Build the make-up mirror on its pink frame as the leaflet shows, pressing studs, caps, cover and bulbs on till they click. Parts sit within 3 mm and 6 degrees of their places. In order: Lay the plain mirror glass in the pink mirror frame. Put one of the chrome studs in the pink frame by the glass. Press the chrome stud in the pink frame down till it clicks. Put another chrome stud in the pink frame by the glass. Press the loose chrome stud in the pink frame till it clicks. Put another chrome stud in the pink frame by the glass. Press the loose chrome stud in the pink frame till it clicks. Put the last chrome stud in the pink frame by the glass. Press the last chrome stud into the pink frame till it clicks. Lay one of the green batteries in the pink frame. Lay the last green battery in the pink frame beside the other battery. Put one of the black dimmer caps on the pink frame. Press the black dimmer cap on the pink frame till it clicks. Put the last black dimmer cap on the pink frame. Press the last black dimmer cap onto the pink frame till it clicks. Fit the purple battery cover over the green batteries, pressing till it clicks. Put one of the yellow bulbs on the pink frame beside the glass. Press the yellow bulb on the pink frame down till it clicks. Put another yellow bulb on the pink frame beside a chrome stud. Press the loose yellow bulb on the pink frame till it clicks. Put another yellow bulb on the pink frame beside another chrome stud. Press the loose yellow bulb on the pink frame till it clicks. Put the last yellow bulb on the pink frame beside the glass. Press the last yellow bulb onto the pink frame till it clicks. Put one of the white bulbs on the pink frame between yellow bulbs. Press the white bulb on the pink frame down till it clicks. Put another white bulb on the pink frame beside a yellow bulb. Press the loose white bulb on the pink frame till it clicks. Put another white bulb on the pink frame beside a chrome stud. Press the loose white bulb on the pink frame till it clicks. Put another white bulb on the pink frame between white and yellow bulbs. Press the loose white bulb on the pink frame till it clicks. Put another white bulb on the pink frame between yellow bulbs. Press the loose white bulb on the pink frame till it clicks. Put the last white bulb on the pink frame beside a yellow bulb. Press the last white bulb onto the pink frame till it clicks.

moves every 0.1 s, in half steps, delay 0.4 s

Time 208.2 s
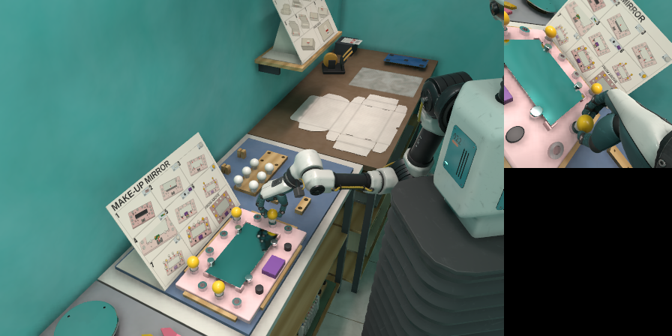C537 R511733502500600500402500517028t515525624i524568625m506568625r490542556l478542551e614698501

hold
Rt501509498i499495499m500496498r500501500
Rt500501500i500499500m500499500r500501500
R500496498t500498500i500502500m500502500r500499500
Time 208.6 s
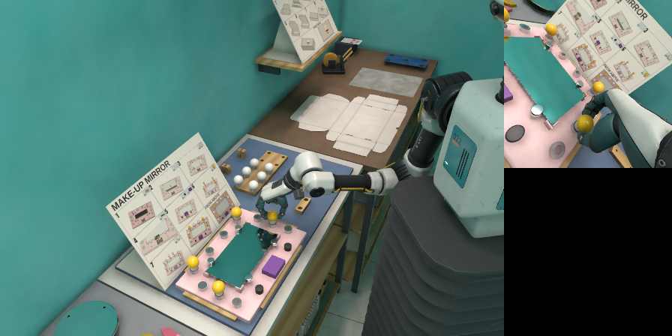C537 R511735502500600500402500517028t515525624i524568625m506568625r490542556l478542551e614698500

R500494498t500496500i500504500m500504500r500499500
R500486498i500504500m500504500
R498478498
R498472498i500502500r500499502l500498503
R500472498t500507500i500493500m500494500r500499510l501497509
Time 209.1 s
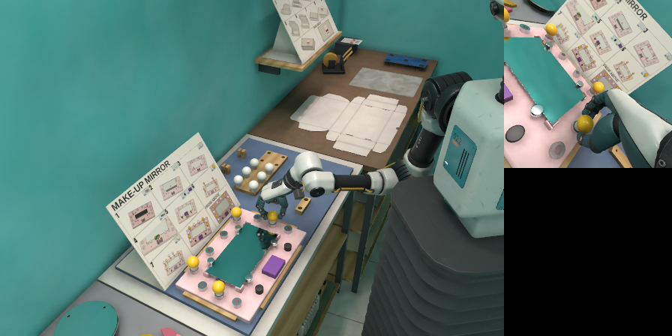C537 R511734502500600500402500517032t515522624i524569625m506570625r490542556l478542551e614698500

R500478498t500513500i500487500m500488500
R500488498m500488500
Rt500506500i500494500m500494500
R498498498t500503500i500497500m500496500
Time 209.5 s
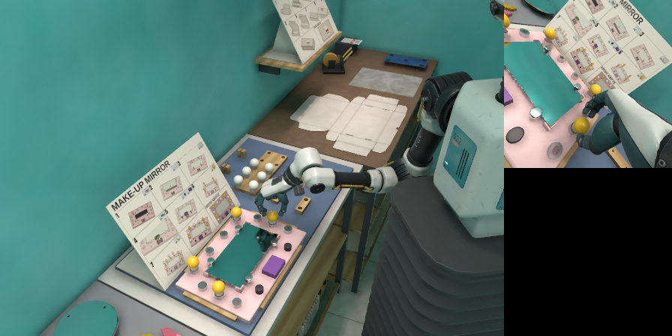C537 R511730502500600500402500517038t515520624i524573626m506573625r490541557l478541552e613698501

R498500498t500502499i499497499m500498499
Rt501514495i498492497m500492496r500500498l500500498
R500500498t500505499i499497499m500497499r499500500l500500499
R500502498t501513496i499494498m500494498r500500498l500500498
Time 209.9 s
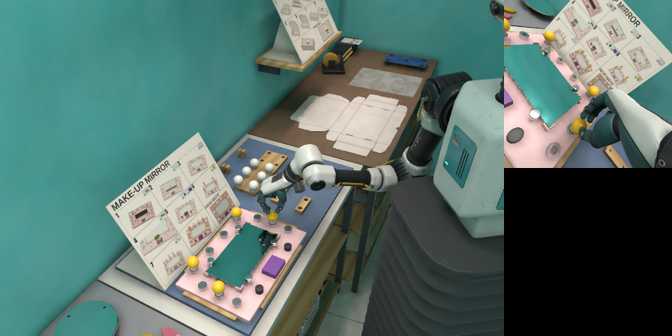C537 R511728502500600500402500517014t515532624i524560626m506561626r490540566l479539560e613697502

R502510498t502517493i499492497m499492497r500500497l501500497
R502516498t500493502i501505501m500504501r500500501l500500501
R504524499t500489504m500507503
R504532499t500486505i501508503m501507503r500500502l500500502
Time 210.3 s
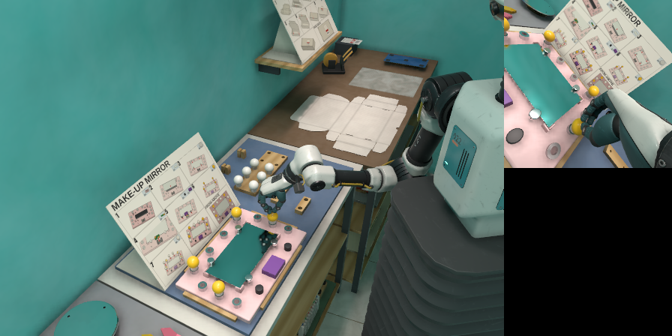C537 R510729502500600500402500517000t515540622i523555624m506556623r490540565l479539559e613698502

R506540499t500484505i500503501m501504502r500500501l500500501
R508548501t500483505m501502501
R506548501t501483505i500499500m500502501
Rt501482505i500499500
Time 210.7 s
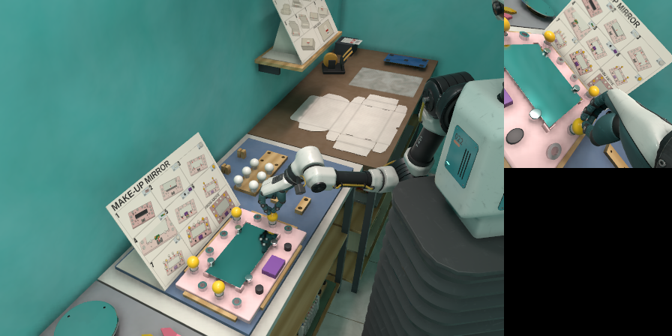C537 R510729502498600501401498517000t515544621i523558625m506557624r490540565l478539559e613698502

Rt501480506
Rt502479506m500499500
Rt502478505
R510546502t503477505
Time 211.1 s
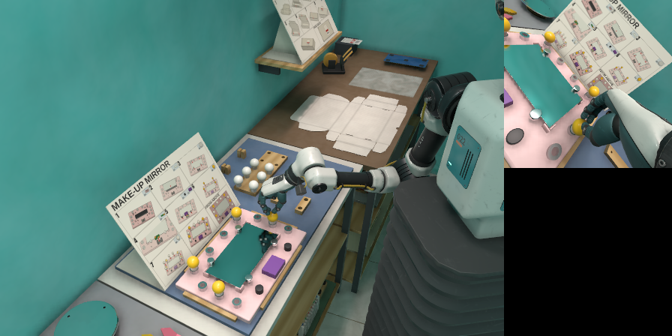C537 R510729502497600501401497517004t514541622i524560626m507560626r490540566l478539560e613698502

R508538501t503481503
R506502499t502484499i500509499m500505498
R511484498t501490497i500511499m500508498
R506470501t499505497i499509499
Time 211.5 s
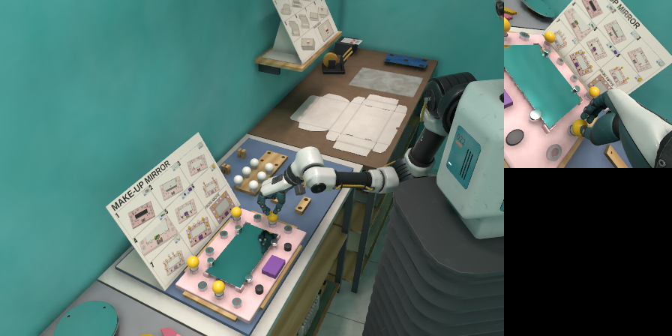C537 R511731502499600501401499517020t515527626i524560626m507564627r490540566l478539560e612698501

R499458506500502500500t498507498i500509500m500509500
R491464529500508500500t498507499i500505500m500506501
R483484564500514498500m500504501
R477498593500518498500i500500501
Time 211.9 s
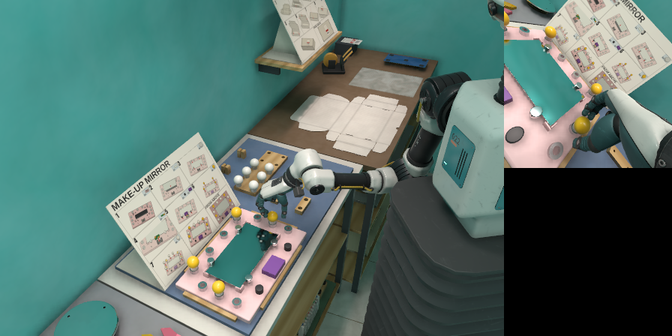C537 R511732502500600500402500517044t517510626i524569625m507569625r490540566l478539560e614698501

R475502607502520498500t500501500i500499500
R477502608502520498500
R477502606502520500500
R478500604502520500500
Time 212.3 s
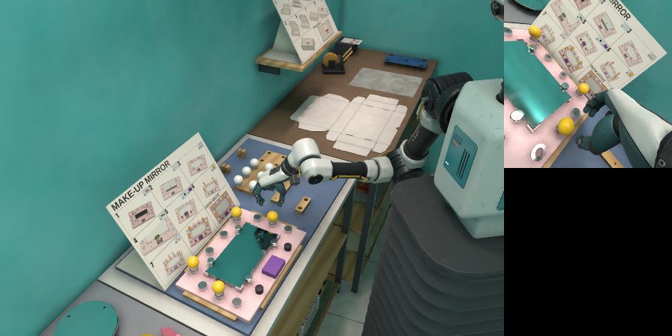C537 R509726511500600500403500524042t515518625i524575625m507575625r490540566l478539560e611695510

R479500604500520500500
R481502606500518500500
R481502608502518502500
R483500609502520502500
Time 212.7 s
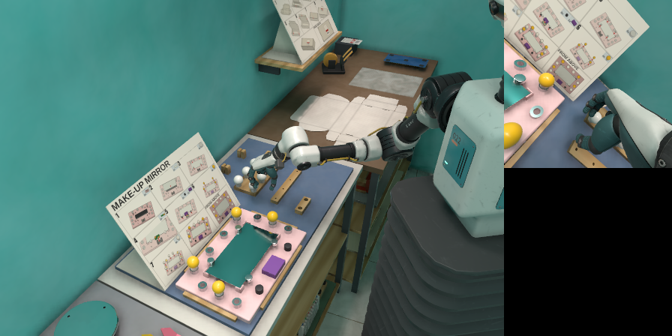C537 R504728534501600501407501538041t515519625i524574625m507575625r490540566l478539560e607685526

R485498607502520502500
R488498601502520500500
R491500588500518500500
R494500568500514502500
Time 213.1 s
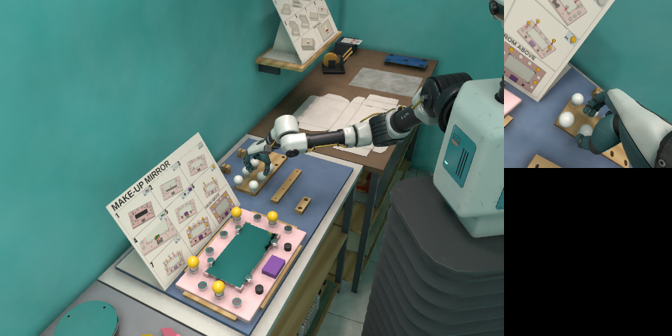C537 R499729557501600500413501550041t515519625i524574625m507575625r490540566l478539560e602677534

R496498548502510502500
R499496528502506500500
R500496510502504500500
hold
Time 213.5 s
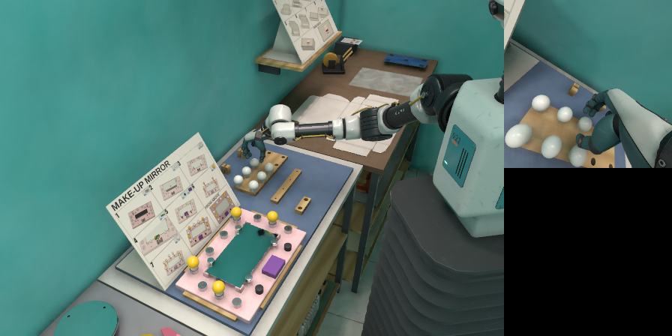C537 R497729578501600499421501561041t515519625i524574625m507575625r490540566l478539560e594673536

hold
hold
R501512496500498500500
R501528496
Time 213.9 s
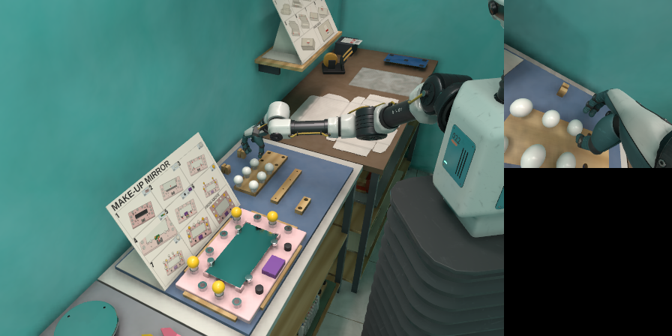C537 R496729583500600500424500565041t515519625i524574625m507575625r490540566l478539560e590672535

R501538496500498500500
R503536496
R503528496
R503516496
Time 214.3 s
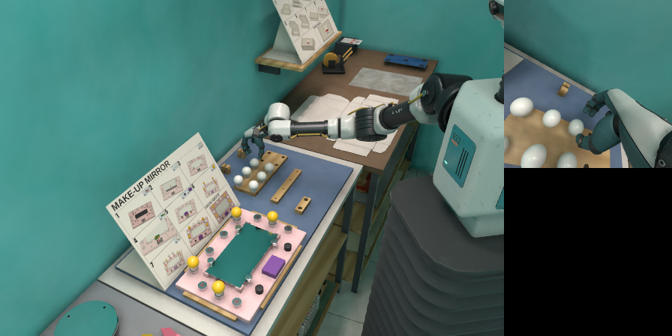C537 R496731583500600500423500564041t515519625i524574625m507575625r490540566l478539560e589673535

R502506498
R502502498t500505500i500496500m500495500
hold
R501496496500502500500t500505500i500496500m500495500
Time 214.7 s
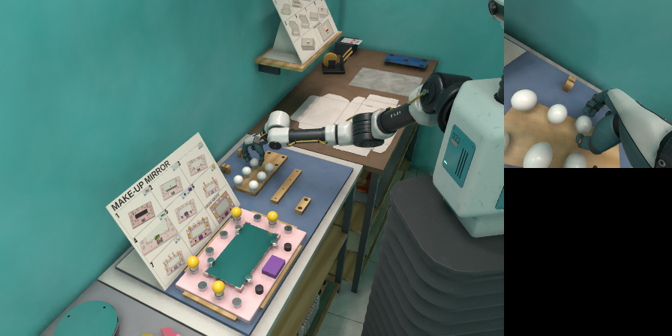C537 R496739583500600500423500564041t515519625i524574625m507575625r490540566l478539560e587675531

Rt500505500i500496500m500495500
Rt499500500i500496500m500495500
R502496498i500499501m500500499
Rt500507499i500499500m500498499
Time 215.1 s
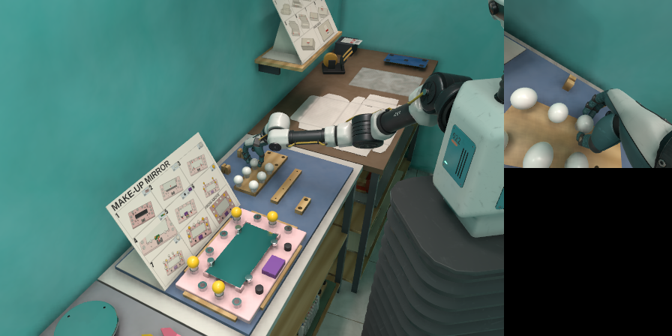C537 R496740583500600500423500564033t515523625i524571625m507571625r490540566l478539560e586676530

Rt501514497i499498499m500496498r500500497l501500498
Rt502517496i499494498m499493498
Rr500500497l501501497
R502494498i499492498m499491497r500500497l501501497
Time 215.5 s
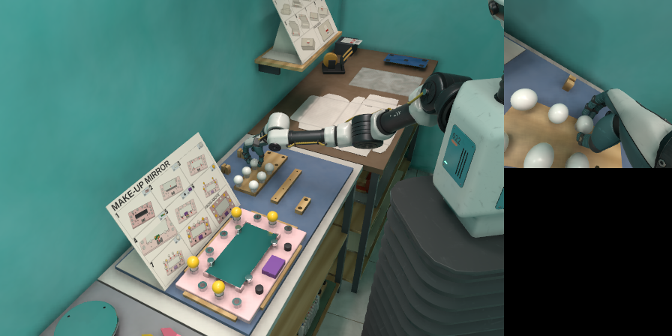C537 R496740583500600500423500564032t515522625i524569626m507569625r490540566l478539560e586676530

Rr500500497
Rm500492498r500500497l500500498
R503496496t500514497r500500497l500500498
hold
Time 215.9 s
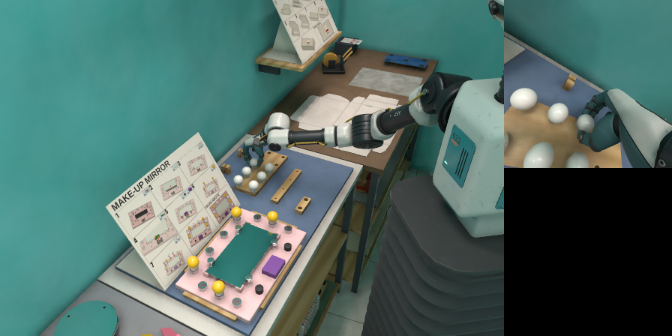C537 R496740583500600500423500564029t516526624i524569625m506569625r490540563l479539557e586676530

Rr500501497l500501498
R503484496
R503466494
R504448478500496500500r500501499l500501498
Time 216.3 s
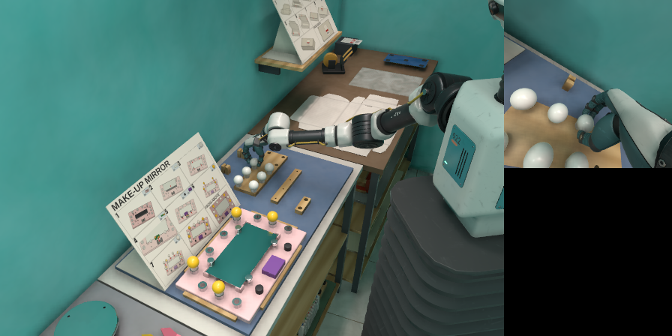C537 R497740583500600500423500564029t516525624i523569625m506569625r490540559l479540554e586676530

R505436450500488498500
R507438424500482498500
R504444407500478498500i499494499r499501499
R502458399500478498500
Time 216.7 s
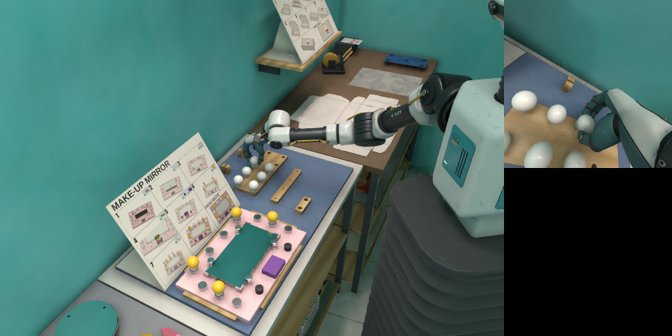C537 R497736582500600500423500564029t515525625i523568625m506569625r490541557l478541552e588675532

R499470394500478498500
R499484392500480500500
R501496391498480500500
R503506391498480500500
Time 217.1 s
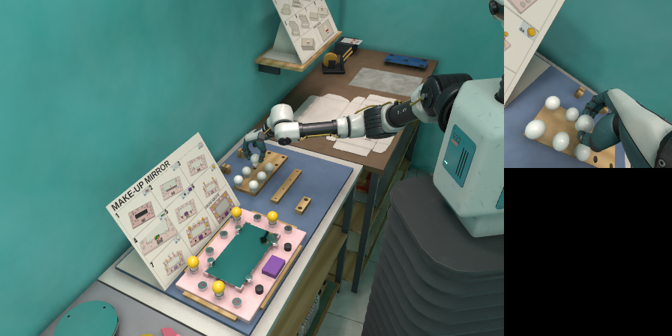C537 R498724567501600501416500553029t515525625i523569625m506569625r490542556l478542551e597672538

R503512393498480500500
R502516395498480502500
R503520393498480502500
R503522401500482500500
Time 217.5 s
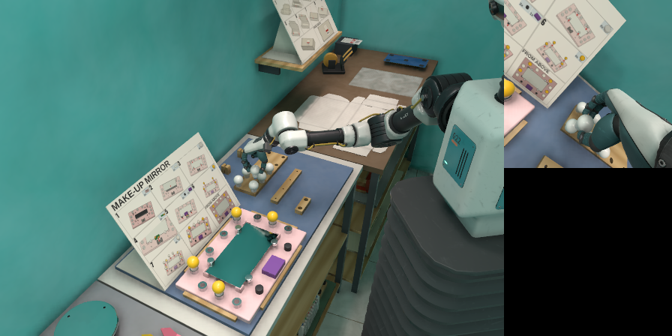C537 R498722545501600501409501541029t515525625i523569625m506569625r490542556l478542551e600677534

R503520413500482500500
R502514431498486502500
R502510452498490502500
R503506472500494500500
